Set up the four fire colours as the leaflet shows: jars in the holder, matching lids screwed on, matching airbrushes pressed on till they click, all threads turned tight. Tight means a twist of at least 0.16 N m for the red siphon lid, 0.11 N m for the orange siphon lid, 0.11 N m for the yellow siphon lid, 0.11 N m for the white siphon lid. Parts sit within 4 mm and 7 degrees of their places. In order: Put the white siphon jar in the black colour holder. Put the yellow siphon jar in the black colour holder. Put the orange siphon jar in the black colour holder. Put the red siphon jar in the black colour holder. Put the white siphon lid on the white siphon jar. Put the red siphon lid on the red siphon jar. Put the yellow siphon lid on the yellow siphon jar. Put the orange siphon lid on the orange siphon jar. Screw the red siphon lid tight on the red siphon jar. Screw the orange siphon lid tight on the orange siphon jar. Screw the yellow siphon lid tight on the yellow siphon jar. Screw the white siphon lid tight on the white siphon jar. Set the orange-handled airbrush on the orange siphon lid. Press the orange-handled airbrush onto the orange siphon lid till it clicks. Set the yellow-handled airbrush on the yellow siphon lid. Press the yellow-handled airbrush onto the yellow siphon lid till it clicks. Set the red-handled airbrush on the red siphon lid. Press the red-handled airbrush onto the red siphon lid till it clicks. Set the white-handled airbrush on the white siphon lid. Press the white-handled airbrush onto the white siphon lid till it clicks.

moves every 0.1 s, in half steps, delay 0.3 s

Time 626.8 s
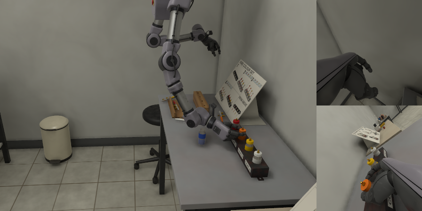C525 R611688581597521514510518402026t515517624i523573626m505544566r488542558l472540553e520610609 L607645787539588474444500417028t515483625i523424626m505457574r489460566l473462559e496616757

Rm500499504r500500504l500499503
Rt500501500m500500503l500499502
hold
Rm500500501
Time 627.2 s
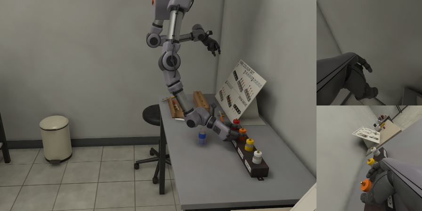C525 R611688581597521514510518402028t515517624i523575626m505544573r489540565l473539558e520610609 L607645787539588474444500417028t515483625i523424626m505457574r489460566l473462559e496616757

hold
hold
hold
hold
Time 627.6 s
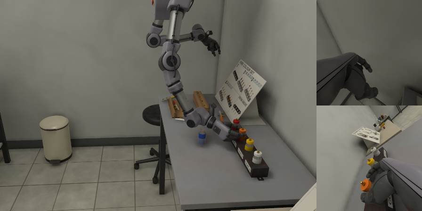C525 R611688581597521514510518402027t515517624i523575626m505544574r489540566l473538559e520610609 L607645787539588474444500417028t515483625i523424626m505457574r489460566l473462559e496616757

hold
hold
hold
hold
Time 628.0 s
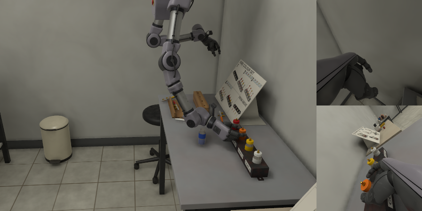C525 R611688581597521514510518402027t515517624i523575626m505544574r489540566l473538559e520610609 L607645787539588474444500417028t515483625i523424626m505457574r489460566l473462559e496616757

hold
hold
hold
hold
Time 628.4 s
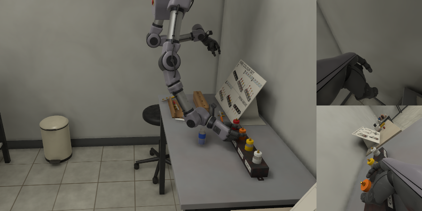C525 R611688581597521514510518402027t515517624i523575626m505544574r489540566l473538559e520610609 L607645787539588474444500417028t515483625i523424626m505457574r489460566l473462559e496616757

hold
hold
hold
hold
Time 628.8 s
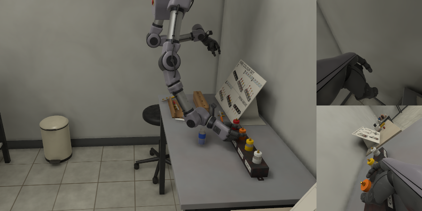C525 R611688581597521514510518402027t515517624i523575626m505544574r489540566l473538559e520610609 L607645787539588474444500417028t515483625i523424626m505457574r489460566l473462559e496616757

hold
hold
hold
hold
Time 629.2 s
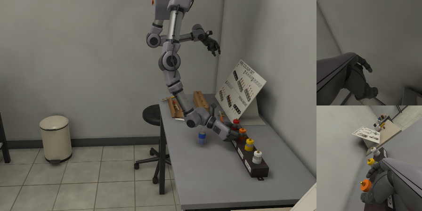C525 R611688581597521514510518402027t515517624i523575626m505544574r489540566l473538559e520610609 L607645787539588474444500417028t515483625i523424626m505457574r489460566l473462559e496616757

hold
hold
hold
hold
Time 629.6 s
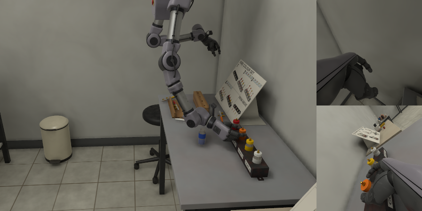C525 R611688581597521514510518402027t515517624i523575626m505544574r489540566l473538559e520610609 L607645787539588474444500417028t515483625i523424626m505457574r489460566l473462559e496616757

hold
hold
hold
hold
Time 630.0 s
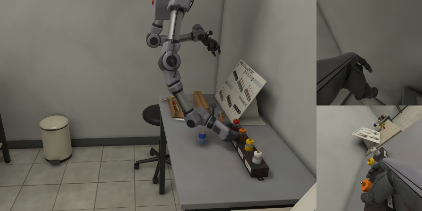C525 R611688581597521514510518402027t515517624i523575626m505544574r489540566l473538559e520610609 L607645787539588474444500417028t515483625i523424626m505457574r489460566l473462559e496616757

hold
hold
hold
hold
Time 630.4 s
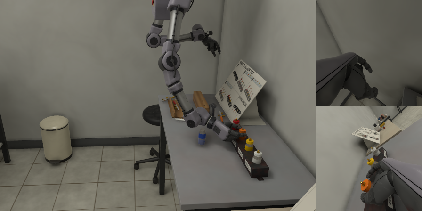C525 R611688581597521514510518402027t515517624i523575626m505544574r489540566l473538559e520610609 L607645787539588474444500417028t515483625i523424626m505457574r489460566l473462559e496616757

hold
hold
hold
hold
